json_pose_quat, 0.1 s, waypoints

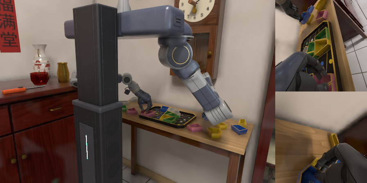R 558 -242 80, -6 4 -100, 84 -54 -7, 0, tips 15 39 125, 23 53 125, 6 53 125, -10 42 56, -22 42 51. L 391 144 67, 25 14 -96, -42 91 2, 12, tips 15 -33 124, 24 -60 125, 7 -61 125, -10 -40 66, -22 -40 59. Base. Camera -550 -532 452, 77 60 -22, 62 -79 1
{"right": {"position": [0.558, -0.242, 0.080], "rotation": [0.031, -0.877, -0.478, 0.017], "gripper": 0.000, "thumb": [0.015, 0.039, 0.125], "index": [0.023, 0.053, 0.125], "middle": [0.006, 0.053, 0.125], "ring": [-0.010, 0.042, 0.056], "little": [-0.022, 0.042, 0.051]}, "left": {"position": [0.391, 0.144, 0.067], "rotation": [0.136, -0.212, 0.967, 0.041], "gripper": 0.012, "thumb": [0.015, -0.033, 0.124], "index": [0.024, -0.060, 0.125], "middle": [0.007, -0.061, 0.125], "ring": [-0.010, -0.040, 0.066], "little": [-0.022, -0.040, 0.059]}, "base": [0.000, 0.000, 0.000]}

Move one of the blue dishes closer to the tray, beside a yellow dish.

{"right": {"position": [0.575, -0.212, 0.072], "rotation": [0.038, -0.860, -0.509, 0.022], "thumb": [0.016, 0.055, 0.119], "index": [0.022, 0.046, 0.123], "middle": [0.005, 0.046, 0.122], "little": [-0.021, 0.041, 0.052]}, "left": {"position": [0.410, 0.215, 0.067], "rotation": [0.178, -0.341, 0.920, 0.074], "gripper": 0.013, "little": [-0.021, -0.040, 0.059]}}
